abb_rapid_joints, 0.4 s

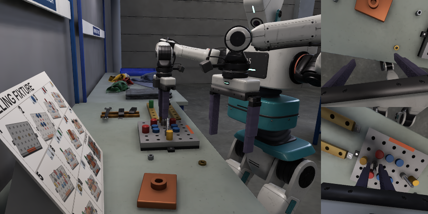R joints 104 40 -100 107 -80 86 69, 436 -160 78, 0 0 -100, 5 100 0, 27. L joints 128 50 -124 103 -67 82 -136, 451 272 128, 0 0 -100, 0 -100 0, 128. Torso joints 333. Base. Camera 895 758 372, -42 -87 -25, -90 43 2
T_ROB_R: MoveAbsJ [103.9,39.7,-100.1,106.7,-80.1,86.0,68.7], vmax, fine, tool0;
T_ROB_R: g_MoveTo 26.5;
T_ROB_L: MoveAbsJ [128.5,49.6,-124.4,102.8,-67.3,82.0,-135.8], vmax, fine, tool0;
T_ROB_L: g_MoveTo 128.0;
Set_torso [332.7];
Set_base [0.0,0.0,0.0];

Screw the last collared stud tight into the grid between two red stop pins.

T_ROB_R: MoveAbsJ [101.6,39.8,-101.3,107.1,-82.6,83.9,69.1], vmax, fine, tool0;
Set_base [-0.2,0.0,0.0];
